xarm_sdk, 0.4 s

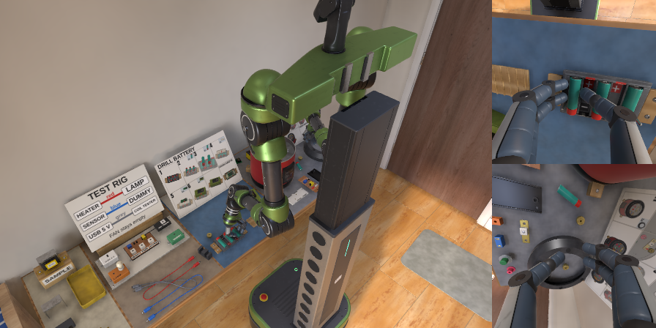R 394 -445 162, 24 -12 -96, 94 29 20, 25, tips 0 -22 145, 12 21 146, -12 20 146. L 272 204 31, -8 -16 -98, -3 99 -16, 17, tips 0 17 145, 12 -17 147, -12 -17 147. Base. Camera -552 834 1409, 57 -48 -67, -66 -75 -2
right.set_servo_cartesian([394.2, -444.5, 162.1, 168.4, 10.5, 105.1])
right.set_gripper_position(171)
right.move_thumb(0.0, -22.0, 145.5)
right.move_index(11.5, 20.5, 146.4)
right.move_middle(-11.5, 20.4, 146.3)
left.set_servo_cartesian([272.3, 203.8, 30.6, -170.9, -4.7, -179.1])
left.set_gripper_position(117)
left.move_thumb(0.0, 17.4, 144.8)
left.move_index(11.5, -17.1, 146.5)
left.move_middle(-11.5, -17.0, 146.5)
base.move(0.0, 0.0, 0.0)

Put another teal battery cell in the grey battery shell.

right.set_servo_cartesian([394.1, -444.7, 162.0, 168.4, 10.5, 105.1])
right.set_gripper_position(175)
right.move_thumb(0.0, -22.3, 145.5)
right.move_index(11.5, 20.9, 146.5)
right.move_middle(-11.5, 20.6, 146.5)
left.set_servo_cartesian([272.6, 201.7, 37.3, -170.9, -4.7, -179.1])
left.set_gripper_position(159)
left.move_thumb(0.0, 21.4, 145.6)
left.move_index(11.5, -20.3, 146.7)
left.move_middle(-11.5, -19.6, 146.5)
base.move(-0.2, 0.1, 0.0)
